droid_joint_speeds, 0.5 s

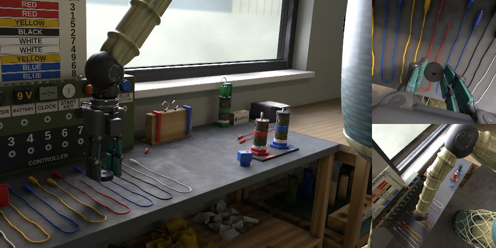R joints 106 -2 39 94 -69 -39 90, 678 126 71, 1 1 -100, -20 -98 -1, 42. Torso joints 845. Base. Camera 5 784 423, 54 -80 -24, -82 -57 5

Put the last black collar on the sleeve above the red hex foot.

[0.22, 0.31, -0.20, 0.45, -0.19, 0.18, 0.05, 0.71, 0.001, 0.000, 0.000, 0.000]
